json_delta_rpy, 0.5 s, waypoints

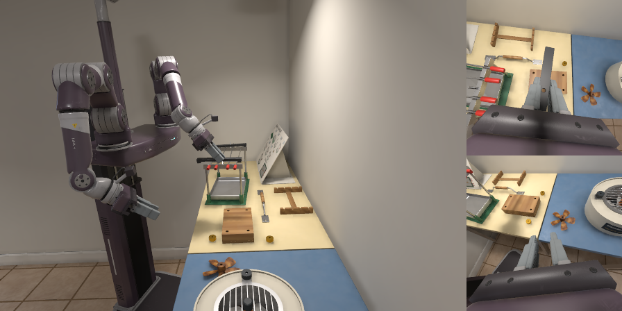R 330 -359 219, 58 50 -64, 65 -76 0, 26. L 423 -29 294, 60 15 -79, 23 -97 -1, 18. Base. Camera 841 -991 631, -34 89 -30, 94 34 -5

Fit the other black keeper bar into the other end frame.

{"right": {"position": {"x": -1.2, "y": 0.5, "z": 0.5}}, "left": {"position": {"x": -1.3, "y": 0.4, "z": 0.7}, "rotation": {"roll": 0.0, "pitch": -0.1, "yaw": 0.0}, "grip": 0.00}, "base": {"forward": -38.5, "left": 120.2, "turn_left": -0.3}}
